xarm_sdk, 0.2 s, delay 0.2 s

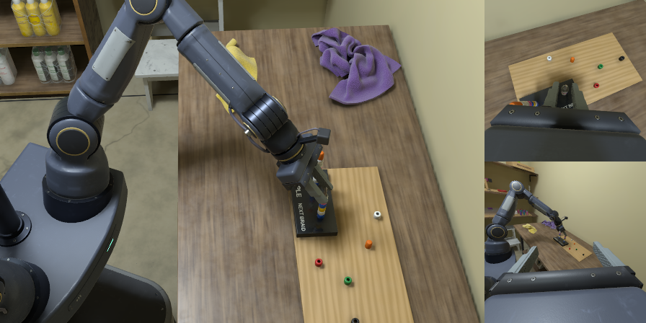R 359 -314 394, 34 93 -14, 92 -29 27, 110. L 603 260 122, 62 -2 -79, -4 -100 -1, 25. Base. Camera 691 -465 1176, -21 56 -80, 94 35 0
right.set_servo_cartesian([359.0, -314.4, 394.0, 117.9, -72.4, 133.4])
right.set_gripper_position(850)
left.set_servo_cartesian([603.2, 259.9, 121.7, -179.5, -38.2, -2.6])
left.set_gripper_position(190)
base.move(0.0, 0.0, 0.0)

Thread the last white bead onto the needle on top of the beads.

right.set_servo_cartesian([358.4, -314.5, 394.2, 117.8, -72.3, 133.5])
left.set_servo_cartesian([595.5, 271.1, 169.7, -179.6, -35.9, -2.2])
base.move(-0.1, -0.1, 0.0)
